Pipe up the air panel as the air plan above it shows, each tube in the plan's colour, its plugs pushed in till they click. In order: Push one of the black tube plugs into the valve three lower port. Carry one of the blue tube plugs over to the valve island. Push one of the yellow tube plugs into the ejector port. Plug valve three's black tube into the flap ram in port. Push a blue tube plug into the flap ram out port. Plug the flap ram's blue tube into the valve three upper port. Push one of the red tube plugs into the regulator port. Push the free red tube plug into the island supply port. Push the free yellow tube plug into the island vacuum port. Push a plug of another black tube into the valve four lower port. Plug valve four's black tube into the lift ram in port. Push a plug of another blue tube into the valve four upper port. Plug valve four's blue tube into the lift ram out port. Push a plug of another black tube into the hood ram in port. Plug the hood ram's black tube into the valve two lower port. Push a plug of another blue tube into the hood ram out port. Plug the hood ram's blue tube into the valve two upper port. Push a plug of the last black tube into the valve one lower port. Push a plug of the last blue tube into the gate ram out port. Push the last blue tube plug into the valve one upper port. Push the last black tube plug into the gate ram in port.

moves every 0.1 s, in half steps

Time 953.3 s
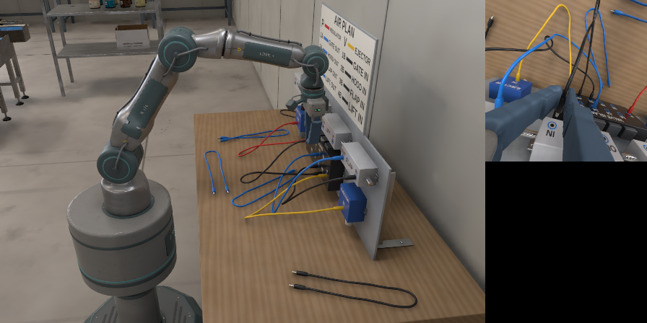C530 R548658555503600500487500599010e451583554

R503502500500500500500
hold
hold
hold
hold
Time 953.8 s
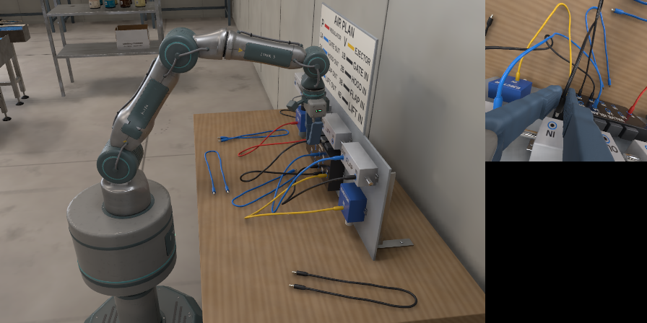C530 R549658555503600500487500599010e452583554

hold
R499498499
R497498497
hold
hold
hold
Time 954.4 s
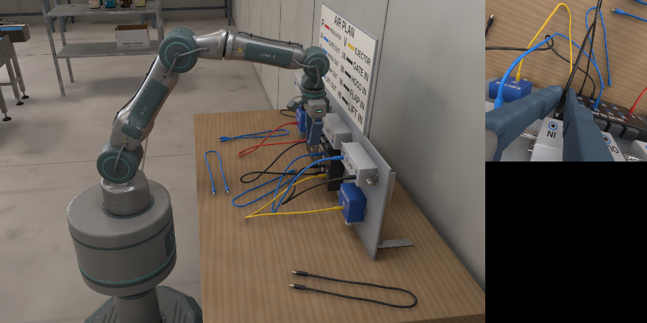C530 R548658554503600500487500599010e452583554

R500496500
R506496500500500497500
R508496500500500494500
R508496500500500492500
R507496499500500492500
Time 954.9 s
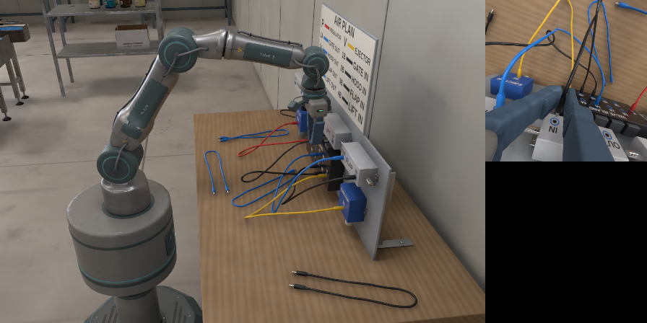C530 R551658555507600501487500599010e452583554

R507496499502500493500
R508498500500500494500
R508498500500500494500
R507498502500500494500
R503498500
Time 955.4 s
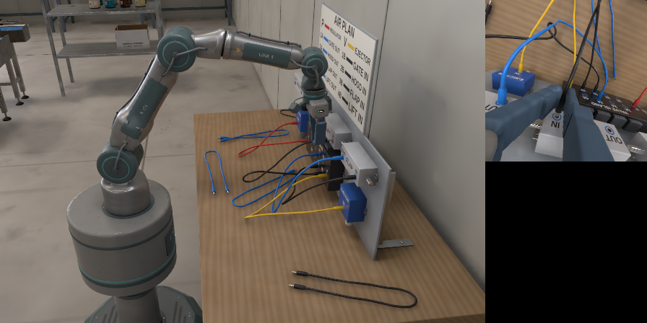C530 R553658555512599501487500599010e451582554

R503500500
R503502500
R501502501
R501500501
R501500501
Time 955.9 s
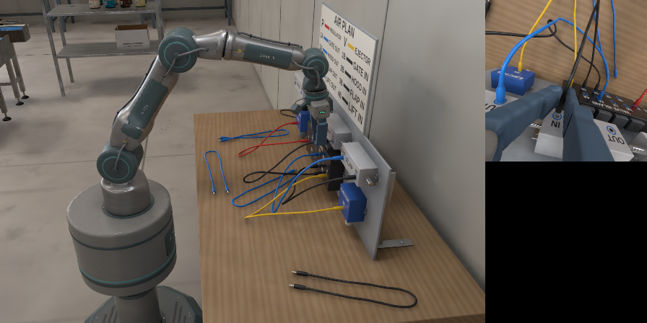C530 R554659555512599501487500599010e452583554

R501502501
R501502501
R501500501
R501500501
R503502500
